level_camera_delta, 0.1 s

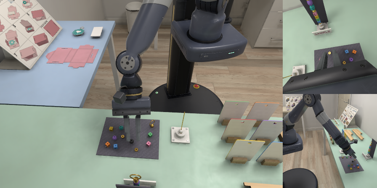R -47 507 304, 1 79 -61, -100 -1 -2, 19. Camera 566, -3 72 69, 100 4 0

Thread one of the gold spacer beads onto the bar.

R501503498
